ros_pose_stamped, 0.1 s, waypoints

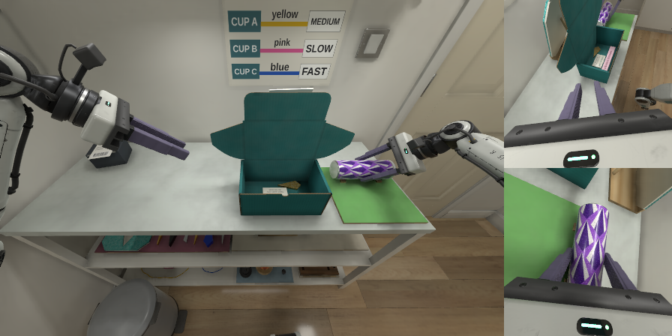R 594 -469 50, 39 43 -81, 91 -6 41, 74. L 494 141 254, 27 -62 -73, -91 -41 0, 30. Base. Head -4 43. Camera 153 -6 499, 73 -6 -68, -8 -100 0
right_pose: {position: {x: 0.5936, y: -0.4694, z: 0.0504}, orientation: {x: -0.662, y: -0.685, z: -0.305, w: 0.006}}
right_gripper: {position: 0.0745}
left_pose: {position: {x: 0.4936, y: 0.1413, z: 0.2543}, orientation: {x: 0.781, y: -0.506, z: 0.306, w: 0.201}}
left_gripper: {position: 0.0298}
base: {forward: 0.0000, left: 0.0000, turn_left: 0.000}
head: {pan: -0.076, tilt: 0.749}

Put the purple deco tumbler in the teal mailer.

right_pose: {position: {x: 0.5837, y: -0.4686, z: 0.0804}, orientation: {x: -0.664, y: -0.683, z: -0.304, w: 0.007}}
right_gripper: {position: 0.0671}
left_pose: {position: {x: 0.4937, y: 0.1405, z: 0.2544}, orientation: {x: 0.780, y: -0.507, z: 0.307, w: 0.200}}
head: {pan: -0.079, tilt: 0.748}
